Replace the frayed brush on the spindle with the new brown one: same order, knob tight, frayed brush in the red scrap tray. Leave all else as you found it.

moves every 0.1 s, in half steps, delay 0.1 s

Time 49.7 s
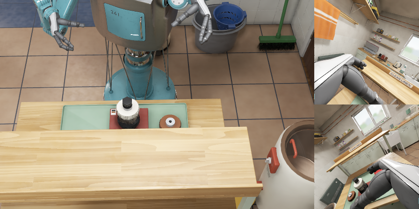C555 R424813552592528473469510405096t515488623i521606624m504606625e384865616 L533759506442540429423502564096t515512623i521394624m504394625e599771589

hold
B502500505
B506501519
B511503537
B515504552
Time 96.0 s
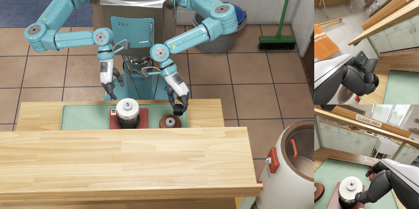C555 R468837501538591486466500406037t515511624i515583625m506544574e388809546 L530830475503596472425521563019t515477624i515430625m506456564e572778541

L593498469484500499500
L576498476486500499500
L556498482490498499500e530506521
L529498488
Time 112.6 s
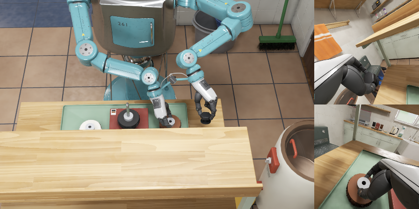C555 R521882493542591496491500400019t515523624i515570625m506544570e434831544 L552830467504592460425529559019t515476624i515429625m506455563e586783549

R490434499500502500500t503522494m500500497
R478424500500504500500
R464416501500506500500m500500497e460438479
R450412502500508500500e451430480
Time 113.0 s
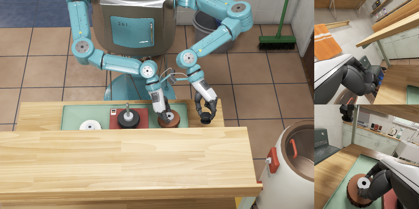C555 R519869493542591495490500401019t515523624i514570625m506544566e431824542 L552830467504592460425529559019t515476624i515429625m506455563e586783549

R446410502500508500500
R446408504502510500500m500501498
R444410503502510500500
R440414501500510500500
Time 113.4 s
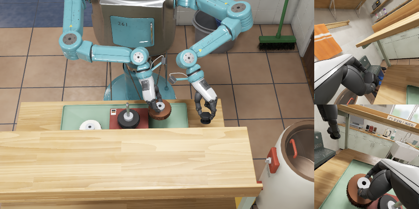C555 R509853493542591493485499401019t515523624i514570625m506544564e421812539 L552830467504592460425529559019t515476624i515429625m506455563e586783549

R432420501500512500500
R423432504502512500500
R411456505502514500500
R409482503500516502500 Lt501479494
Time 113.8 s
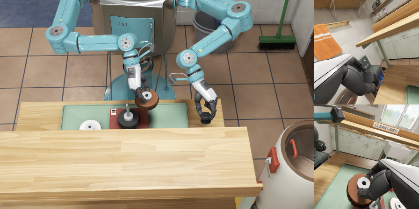C555 R494834494541590489475500403019t515523624i514570625m506545563e409803539 L552830467504592460425529559019t515476624i515429625m506455563e586783549

R420504502500514502500
R442520501500508500500
R470534502500504500500
R490534501
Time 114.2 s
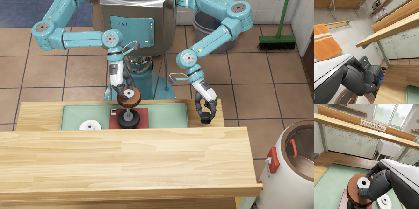C555 R477833495540590485467500406019t515523624i514570625m506545563e396803542 L552830467504592460425529559019t515476624i515429625m506455563e586783549

R500520500
hold
hold
hold
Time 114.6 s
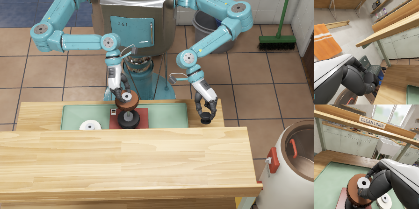C555 R476838494540590485466499406019t515523624i514570625m506545563e395805543 L553830467504592460425529559019t515476624i515429625m506455563e586783549

R500504500
R502506500
R502510502
R500510502
R500510500
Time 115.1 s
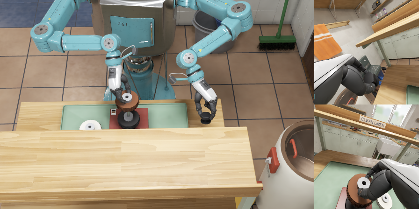C555 R476839495540591485466500406019t515523624i514570625m506545563e395806543 L552830467504592460425529559019t515476624i515429625m506455563e586783549

R500508498
R500508500
R500508500
R500506500
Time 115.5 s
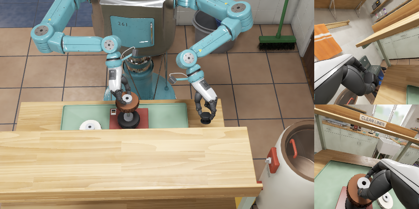C555 R476841495540591485466500406019t515523624i514570625m506545563e395807543 L552830467504592460425529559019t515476624i515429625m506455563e586783549

hold
hold
hold
R500520502
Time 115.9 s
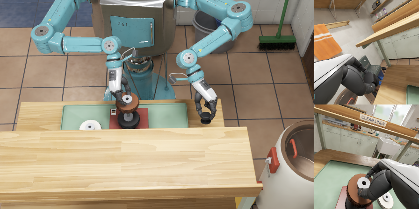C555 R476842495540591485466500406019t515523624i514570625m506545563e395808543 L552830467504592460425529559019t515476624i515429625m506455563e586783549

R500542500
R498558500
R498562500
R500560502
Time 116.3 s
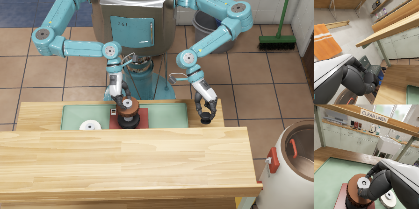C555 R476851495540591485466500406019t515523624i514570625m506545563e395811543 L552830467504592460425529559019t515476624i515429625m506455563e586783549

R500554500
R500542500
R500532500t502516496i503484496
R500520500t500506499i501494499
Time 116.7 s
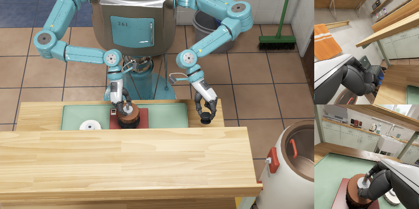C555 R476861495540591485466500406020t515523624i514570625m506545563e395818544 L552830467504592460425529559019t515476624i515429625m506455563e586783549

Rt500499500i500501500
R500502500t500499500i499501500
Rt500498500i499502500
Rt500498500i500502500
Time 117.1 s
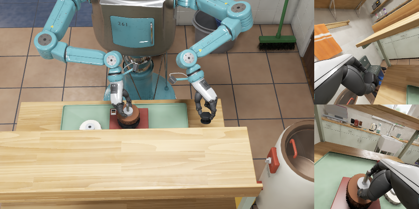C555 R476863495540591485466500406023t515521624i514572625m506545563e395819545 L552830467504592460425529559019t515476624i515429625m506455563e586783549

Rt500494500i500505500m500500502
Rt500489500i500509500m500499506
R500498500t501488500i501508500
R496482502t501490500i501505500m500500506
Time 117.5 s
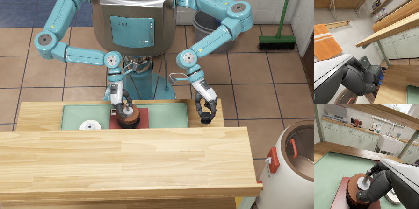C555 R476863495540591485466500406030t515516624i514577625m506544565e395819545 L552830467504592460425529559019t515476624i515429625m506455563e586783549

R492462503t501498500m500500506
R474456504500504500500t500502500
R454464502502508500500
R426486500502514502500
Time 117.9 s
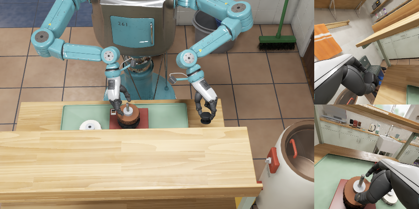C555 R472857495539591485464500407038t516510624i515582625m506544573e392816545 L553830467504592460425529559019t515476624i515429625m506455563e586783549

R406512498502518502500m500500501
R396528498502522502500t500501500
R394532497502522502500
R394532497502522502500
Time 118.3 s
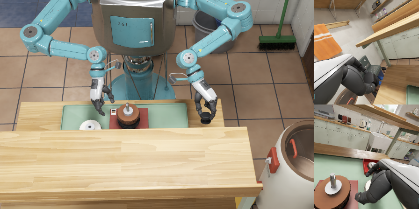C555 R453859495536591481452500412037t515511624i515582625m506544574e380815551 L552830467504592460425529559019t515476624i515429625m506455563e586783549

R398530498502522502500
R414526499500520502500
R434518499500514502500
R462512499502508502500
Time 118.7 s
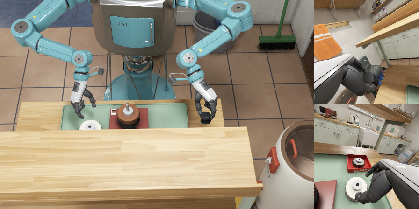C555 R435864494532592476441500420037t515511624i515582625m506544574e369817560 L552830467504592460425529559019t515476624i515429625m506455563e586783549

hold
hold
hold
R507514491t500502500i500498500
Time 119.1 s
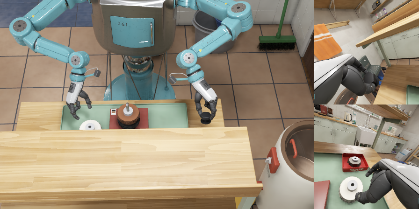C555 R430866494531592476438500422037t515511624i515582625m506544574e367817562 L552830467504592460425529559019t515476624i515429625m506455563e586783549

R514530481t500507500i500493500m500500499
R518544471t500502500i500498500m500499500
R523550468t500509499i501492499m500500498
R518546473t499500500i500501500m500500501
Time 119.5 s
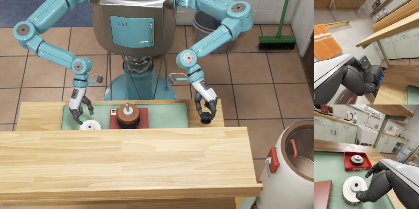C555 R432871491531592476438500422031t515515624i515578625m506543574e370820560 L552830467504592460425529559019t515476624i515429625m506455563e586783549

R511540483t500501500i500498500
R505532490t500504501i500495501m500500501
R504530496t500511500i500489500
R500518498t500505500i500496500m500500499
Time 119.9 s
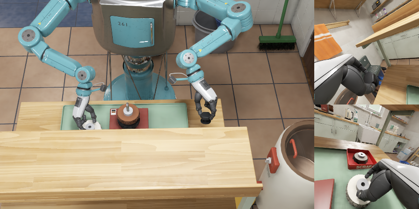C555 R435881486531592476438500422024t515519624i515574626m506543574e375824557 L552830467504592460425529559019t515476624i515429625m506455563e586783549

R500506500t501512497i501488497m500500497
Rt501519495i502481494
Rt502521494i503479494m500500497
Rt502521494i503479494m500500497
R500488500m500500497
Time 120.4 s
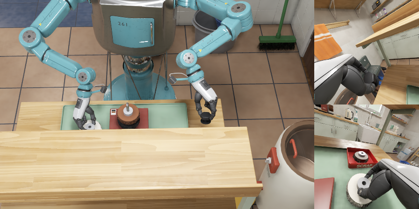C555 R435882486531592476438500422018t516524624i516570625m506543571e376826557 L552830467504592460425529559019t515476624i515429625m506455563e586783549

R500464500t501521494m500500497
R506440500498498500500m500500497
R516424503498496500500
R532414507500494500500m500500497
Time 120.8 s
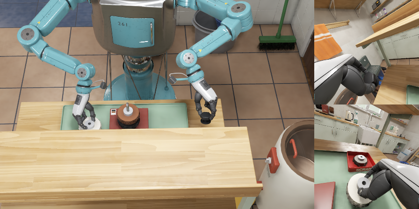C555 R436874486531592476439500421018t515524624i516570625m506544567e375823557 L552830467504592460425529559019t515476624i515429625m506455563e586783549

R548406508502490500500
R557404511500486500500
R559402513500486500500m500501498
R561404513500486500500
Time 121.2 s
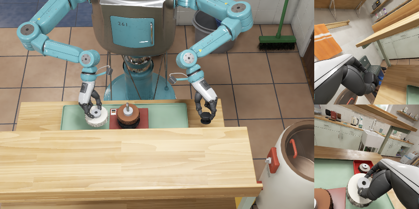C555 R446854488533592478445500417018t515524624i516570625m506544565e377814553 L552830467504592460425529559019t515476624i515429625m506455563e586783549

R565406513500484500500
R575416514500482500500
R585432515500482500500
R587458517500480500500
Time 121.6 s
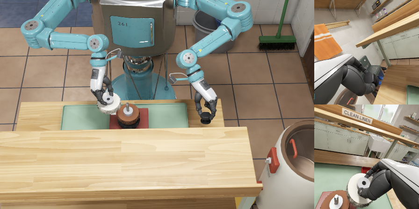C555 R461836491535592482455500411018t515524624i516570625m506545563e385805547 L552830467504592460425529559019t515476624i515429625m506455563e586783549

R581488515500480500500
R559516511500486500500
R532534507
R512532503500498498500
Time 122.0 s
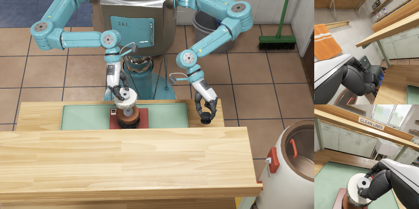C555 R475835494536592486465500406018t515524624i516570625m506545563e396802543 L553830467504592460425529559019t515476624i515429625m506455563e586783549

R504516502
hold
hold
hold
R498502500t503521495
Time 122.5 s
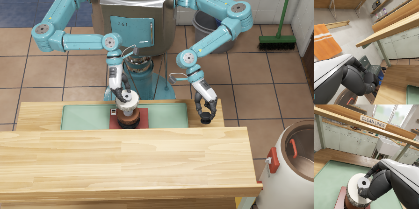C555 R476838495537592487466500406018t515524624i516570625m506545563e396805542 L552830467504592460425529559019t515476624i515429625m506455563e586783549

R498506500
R500508500
R500510500
R500510500
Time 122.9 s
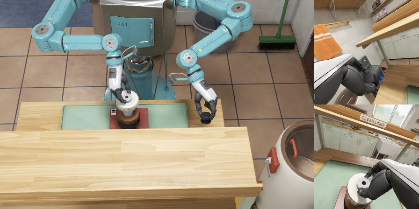C555 R476839495537592487466500406018t516524624i516570625m506545563e396805542 L552830467504592460425529559019t515476624i515429625m506455563e586783549

R500510500
R500508500
R500508500
R500506500
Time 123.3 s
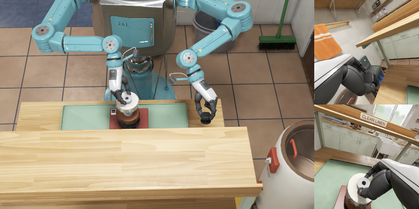C555 R476841495537592487466500406018t516524624i516570625m506545563e396806542 L552830467504592460425529559019t515476624i515429625m506455563e586783549

hold
hold
hold
R500516500
R500532500
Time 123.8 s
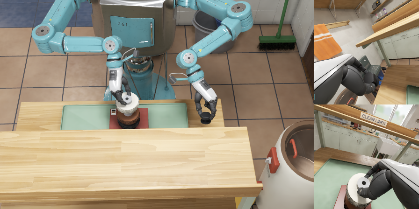C555 R476842495537592487466500406018t516524624i516570625m506545563e396807543 L552830467504592460425529559019t515476624i515429625m506455563e586783549

R498540500
R498538500
R500534500
R500528500t501516496i501484496
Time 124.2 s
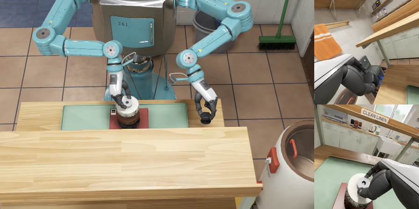C555 R476848495537592487466500406018t516524624i516570625m506545563e396811543 L552830467504592460425529559019t515476624i515429625m506455563e586783549

R500516500t500505499i500495499
R500508500t500499500i500501500
Rt500499500i501501500
Rt500498500i501501500
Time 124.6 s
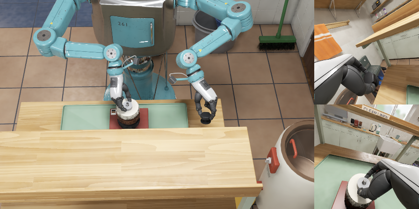C555 R476853495537592486466500406020t516523624i515571625m506545563e396813543 L552830467504592460425529559019t515476624i515429625m506455563e586783549

Rt500498500i500502500
Rt500493500i500506500m500500502
Rt500489500i500511500m500499506
Rt500491500i500508500m500498507
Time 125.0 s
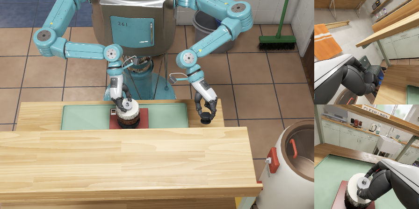C555 R476853495537592487466500406025t516520624i516574625m506545564e396813543 L552830467504592460425529559019t515476624i515429625m506455563e586783549

Rt499495500i499504500m500499507
R500498500m500500505 L498500500
R496482502 L484500505502502500500
R492464503t500499500i500501500m500501502 L463500513504502500500
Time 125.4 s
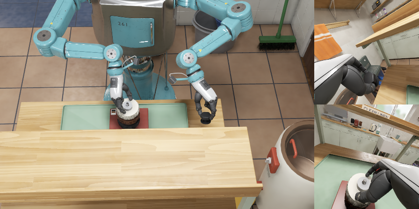C555 R476853495537592487466500406036t515511624i515582625m506543572e396813543 L552830467504592460425529559019t515476624i515429625m506455563e586783549

R477456506500502500500 L438502521510500501500
R463460509500506500500t500498500i500502500m500500501 L420504528514500501500e448480472
R439484513500514500500t500496500i500504500 L407502531514500501500
R418506518500520500500t500498500i500502500 L403502532514500501500
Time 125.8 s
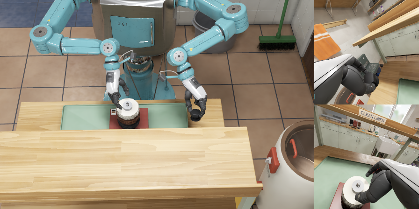C555 R472846496537592486464500407038t515510624i515583625m506544574e392809544 L541830471503594466425525561019t515476624i515429625m506455563e580781545

R408524523500522498500t500494500i500506500 L401504532516500501500
R404528522498522498500t500498500i500502500 L401504532516500501500e420488471
R404530522500524500500t500493500i500507500 L401504534516500501500
R404528522500524500500t500497500i500502500 L401502534516500501500
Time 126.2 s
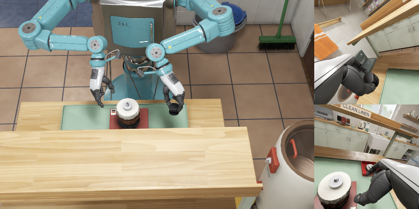C555 R453849500535591480451500413045t515506625i515588625m506543574e378811552 L520831478502597476425517564019t515476624i515429625m506455563e565778538

R404528522500522500500t500493500i500507500 L403504534516500501500
R404528522500522500500t500497500i500503500 L403506532516500501500
R406528521500524498500t500493500i500508500 L401504532516500501500e412500493
R412526519500522498500t500497500i500503500 L403504532516500503500
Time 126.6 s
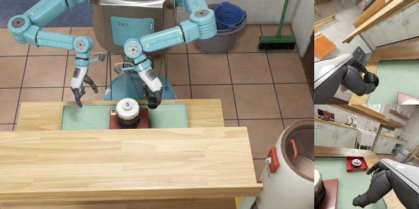C555 R433855504532591474437500423054t515499625i515594626m506543574e365814563 L500832486502599487425510565019t515476624i515429625m506455563e547779534

R428522516498518500500t500493500i500506500 L413504531514500503500
R447516512500512500500 L426510526514500501500
R471508506500508500500 L447518516510500501500
L467524509
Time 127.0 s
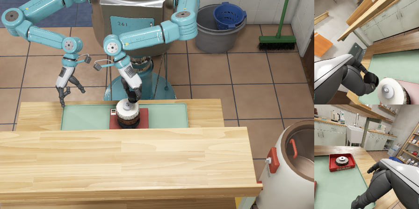C555 R417859508529591469427500432064t515493624i515600625m506543574e357815574 L481833493500600498424502565019t515476624i515429625m506455563e530780534

R500500500 L486530505
L498534502
L500524500
hold
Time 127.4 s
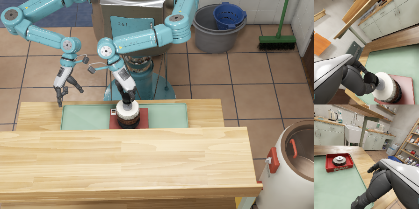C555 R416859508528591469426500433066t515492624i515601625m506543574e357815575 L477840494500600500424500565019t515476624i515429625m506455563e526784534

hold
hold
L500502500
L500506500
L500508502
